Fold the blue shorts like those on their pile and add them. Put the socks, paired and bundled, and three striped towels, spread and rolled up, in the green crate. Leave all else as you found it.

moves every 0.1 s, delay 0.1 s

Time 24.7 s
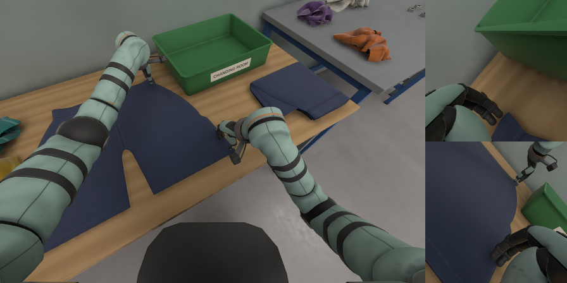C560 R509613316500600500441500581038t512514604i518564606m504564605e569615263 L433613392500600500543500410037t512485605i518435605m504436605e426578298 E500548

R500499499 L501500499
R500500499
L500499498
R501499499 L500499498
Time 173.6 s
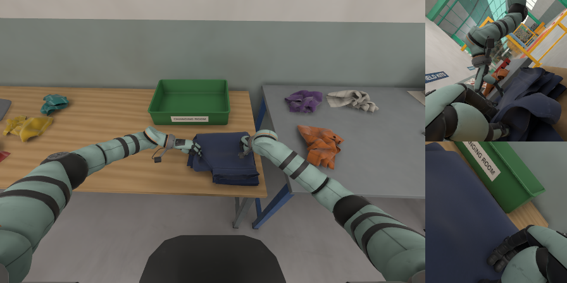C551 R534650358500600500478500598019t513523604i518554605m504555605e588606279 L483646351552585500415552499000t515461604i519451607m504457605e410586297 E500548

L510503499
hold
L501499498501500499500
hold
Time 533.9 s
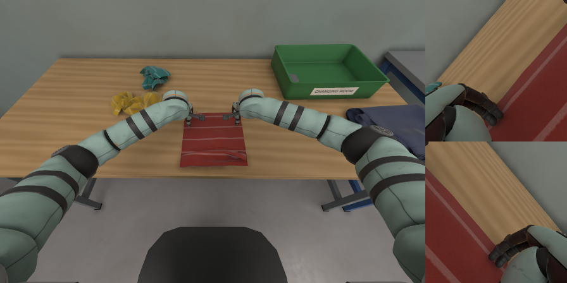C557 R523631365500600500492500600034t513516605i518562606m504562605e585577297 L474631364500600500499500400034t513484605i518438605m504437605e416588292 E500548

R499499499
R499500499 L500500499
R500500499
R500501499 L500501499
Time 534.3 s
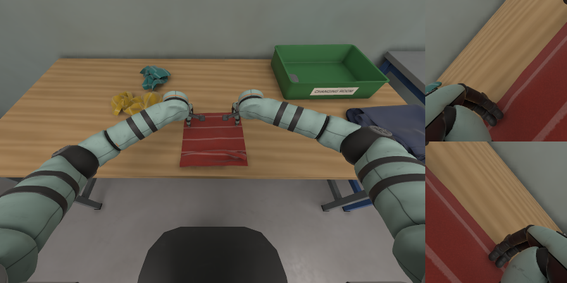C557 R523631365500600500492500600034t512516605i518562606m504562605e585577298 L474631364500600500499500400034t513484605i518438605m504438605e416589293 E500548

hold
hold
Rt500505500i500494500m500495500 Lt500494500i500504500m500505500
hold
Ri500494500 Li500504500m500505500
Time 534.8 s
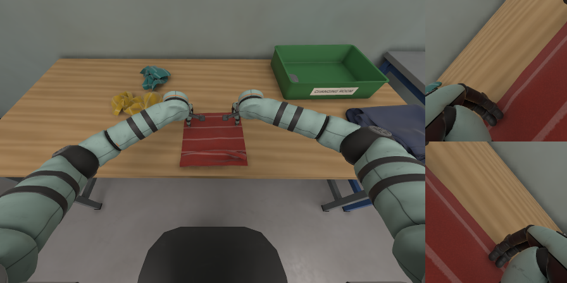C557 R523631366500600500492500600033t512516605i518562606m504562605e585577298 L474631364500600500499500400033t513484605i518438605m504438605e416589293 E500548

Rt500505500i500494500m500495500 Lt500495500i500505500m500505500
Rt500505500i500494500m500495500 Lt500495500m500505500
Rt500505500i500493500 Lt500495500i500505500m500505500
Rt500505500i500493500m500495500 Lt500495500i500505500m500505500
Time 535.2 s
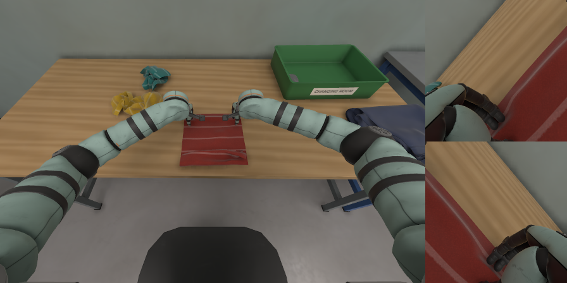C557 R523631366500600500492500600022t512521605i518555606m504555605e585577298 L474631364500600500499500400022t512479605i518444605m504444605e416589293 E500548

Rt500505499i500493499m500495500 Lt500494500i500505500m500505500
R500502499t500506499i500493499m500495500 Lt500494500i500505500m500505500
Rt500506500i500493500m500495500 Lt500493500i500505500m500505500
Rm500495500 L500501500t501493499i500505500m500505500
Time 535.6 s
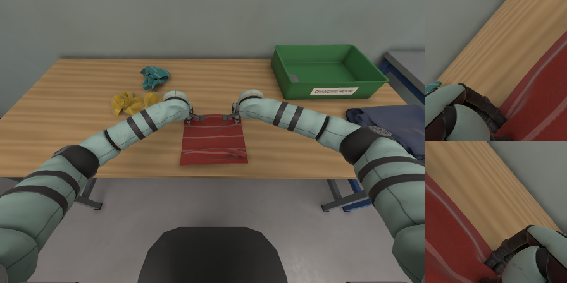C557 R523631366500600500492500600010t512526604i518547605m504550605e584577298 L474631364500600500499500400012t512475605i518449605m504450605e416589293 E500548

Rt500504500i500494499m500495500 Lt501493499i500505500m500505500
Rt500506500i500493498m500495500 Lt501493499i500506500m500505500
Rt500506499m500495500 Lt500495500i500506500m500505500
R501501500t500502500m500495500 Lt500495500i500506499m500506500
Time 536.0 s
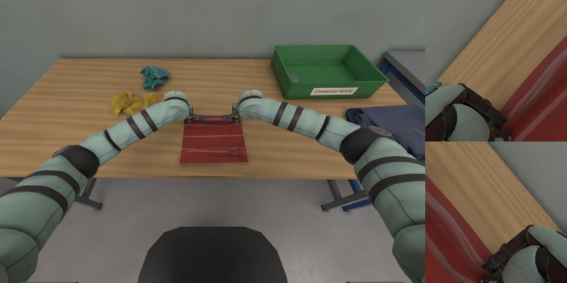C557 R523631366500600500492500600002t512529605i518542605m504544605e585577298 L475631365500600500499500400001t513469605i518454606m504456606e416588293 E500548

Rt501503499i499497499 Lt500494499i500506498m500506499
Rt501514496i498492497m500497498 Lt501487496i499509497m500505498
Rt502523492i497486494m500494496 Lt502477491i498515494m500508496
Rt503529487i497482491m500492495 L499501498t503470486i497519491m501510494
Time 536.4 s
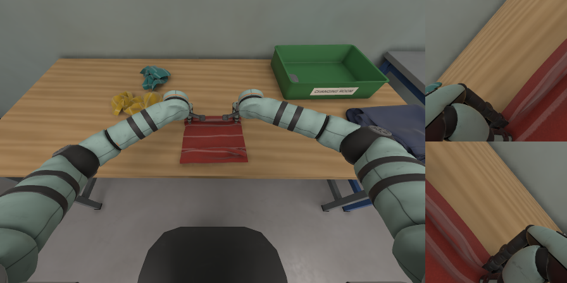C557 R523631366500600500492500600000t512529605i518541605m504541606e584577298 L475631365500600500499500400000t513469606i518457606m503458606e416588293 E500548

R500502499
Rt503529487 Li497519491
L500501500
hold
L500502499t503470486
hold
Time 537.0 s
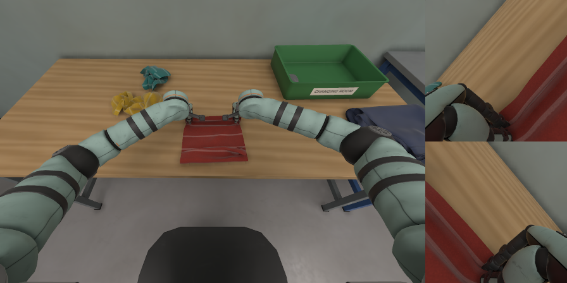C557 R523631366500600500492500600000t512531605i518540605m502538604e584577298 L474631364500600500499500400000t513468606i519458605m502461605e416588293 E500548

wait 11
R500494499501501501500 L500494500501500500500
R501485499502502501500 L499486500502501500500
R501475499504502500500 L499476501504501500500
R500468497505502500500 L499469500505501500500
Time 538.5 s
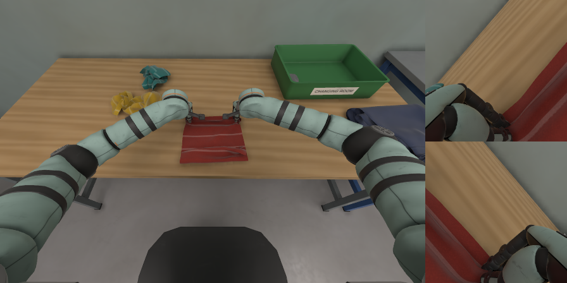C557 R523628365499600501494499600000t512531605i518541605m502538604e586576297 L474628364500600501498501400000t513468606i519458605m502461605e415588292 E500548

R500466497506502500500 L500466499506501500500
R500467498507501500500 L500467500507501500500
R501468500508500500500 L500468502508501500500
R500467501508500501500 L500468502508500500500
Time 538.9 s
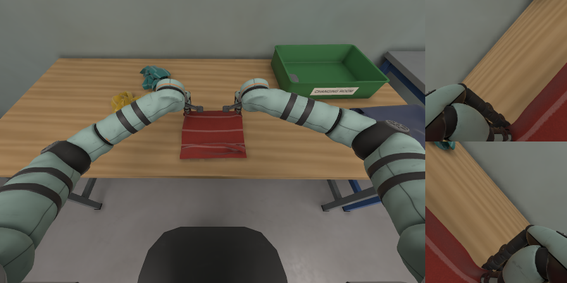C557 R523614365499599511496489599000t512531605i518541605m502538604e589572298 L474615365500599511497511401000t513468606i519458605m502462605e413585294 E500548

R500467502508500501500e505487502 L500467501508500500500e496489504
R500468502508499500500 L500467501508501500500
R500468502508499500500 L500467501508501499500
R500468502508500500500 L500468502508500499500
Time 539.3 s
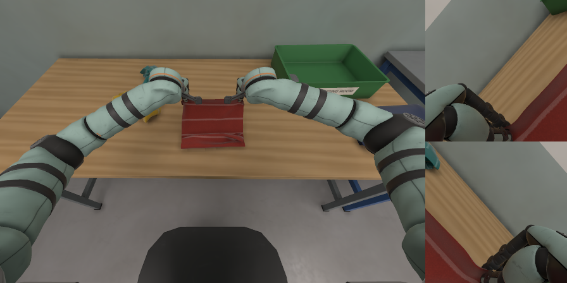C557 R523600367498597523496477597000t512531605i518541605m502538604e591567298 L474600367501597523496523403000t513468606i519458605m502462605e411580295 E500548

R500468503508500500500 L500468503508500500500
R500468504508500500500 L500468503509500500500
R500468505509500501500 L500468504509501500500
R500469505510499501500 L500469505509501499500
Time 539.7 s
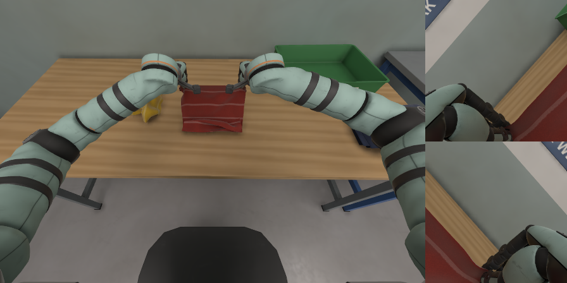C557 R523587369498594535495465594000t512531605i518541605m502538604e592563299 L474587369501594535496535407000t513468606i519458605m502462605e410577296 E500548

R500469507509499501500e501489502 L500469507510500499500e499488505
R500469509509500500500e499488503 L500470508510500500500
R501470510510500500500e498491503 L500470510509501500500
R500471511509500501500e498492502 L500471512509501499500
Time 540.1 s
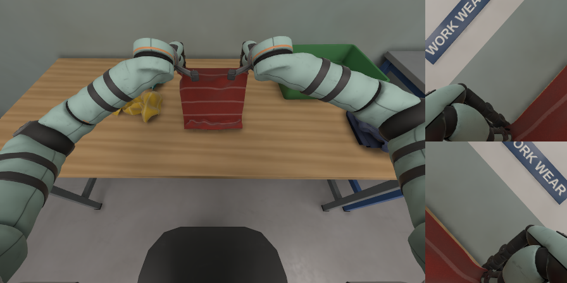C557 R523573373497588548495452588000t512531605i518541605m502538604e593558300 L474573373502588548495548413000t513468606i519458605m502462604e409572298 E500548

R500472513509500501500 L500471513509500499500
R500472514510499500500 L499472514510500500500
R500473516510499500500 L500474515510500499500
R500474517510500501500 L500474517510501499500
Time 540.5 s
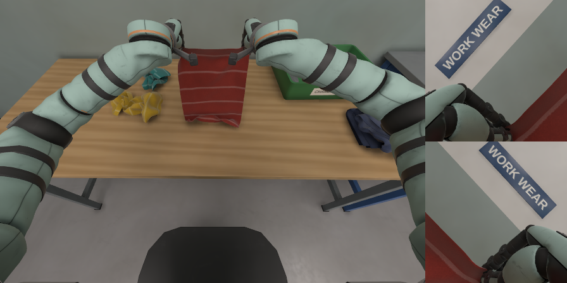C557 R523561380496580559495441580000t512531605i518540605m502538604e592555301 L474561379503580559495560420000t513468606i519458605m502462604e410567300 E500548

R500476519510500501500 L500476519510501499500
R500478521510500501500 L499477521510500499500
R500480522509500501500 L499480522509500500500
R501481523508500501500e489492506 L500481523508500500500
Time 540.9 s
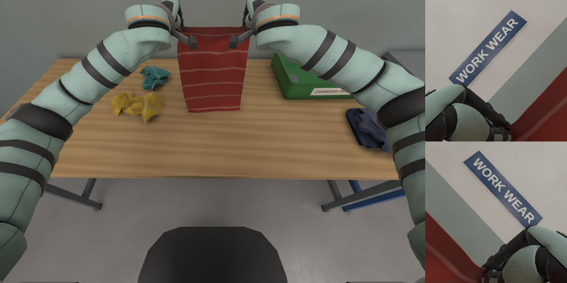C557 R523550389495571570496430571000t512531605i518540605m502538604e588553302 L474550389505571570495570429000t513468606i519458605m502462604e413563302 E500548

R500484525508500500500 L500483525508500499500e511488506
R500485526507500500500 L500485526508500499500
R500486527507500501500 L499487527507500499500
R500489526507500501500 L499490526506500500500
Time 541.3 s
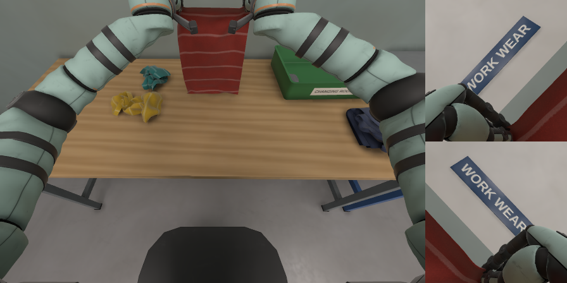C557 R523543401495563577496422563000t512531605i518540605m502538604e583549305 L474543401505562578496578438000t513468606i519458605m502462604e418558305 E500548

R500492521506500500500 L500492521505500500500
R500495514504500500500 L500494514504500500500
R501497505 L500496505
hold
